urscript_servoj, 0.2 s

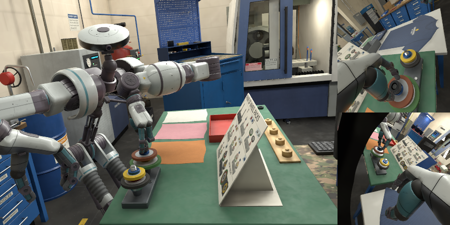R joints -12 94 54 80 127 -92 -74, 583 -656 226, 0 -1 -100, 32 95 -1, 58, tips 21 18 154, 30 97 155, 6 97 155. L joints 125 10 -88 124 58 -91 90, 507 -222 142, 0 0 -100, -92 40 0, 13, tips 2 -34 154, 42 -79 154, 9 -55 87. Torso joints 386. Base. Camera 1184 -946 546, -57 77 -28, 82 57 -11
servoj([-0.2089, 1.6450, 0.9424, 1.4003, 2.2154, -1.6080, -1.2868]) # right
rq_move(130) # right
set_thumb([0.021, 0.018, 0.154]) # right
set_index([0.030, 0.097, 0.155]) # right
set_middle([0.006, 0.097, 0.155]) # right
servoj([2.1743, 0.1770, -1.5320, 2.1675, 1.0097, -1.5842, 1.5780]) # left
rq_move(228) # left
set_thumb([0.002, -0.034, 0.154]) # left
set_index([0.042, -0.079, 0.154]) # left
set_middle([0.009, -0.055, 0.087]) # left
set_torso([0.386])
set_base([0.000, 0.000, 0.0000])

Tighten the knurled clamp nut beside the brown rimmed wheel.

rq_move(129) # right
set_thumb([0.022, 0.018, 0.154]) # right
servoj([2.1729, 0.1770, -1.5331, 2.1676, 1.0078, -1.5835, 1.5782]) # left
rq_move(203) # left
set_thumb([0.020, -0.026, 0.154]) # left
set_index([0.025, -0.086, 0.154]) # left
set_base([0.000, 0.000, -0.0001])
